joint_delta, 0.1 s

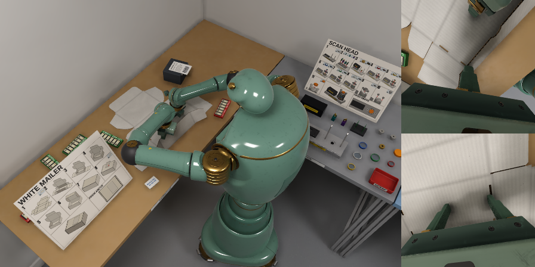R joints 66 13 -77 78 81 -100 93, 530 -43 877, 21 0 -98, 0 -100 0, 86. L joints 93 30 -105 105 100 -87 38, 460 107 939, 14 0 -99, -91 -40 -13, 0. Torso joints 366. Base. Camera -291 766 2301, 37 -46 -81, -78 -62 0

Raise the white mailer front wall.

R494498498490496510487500 L521510499493541492571500 B500500500
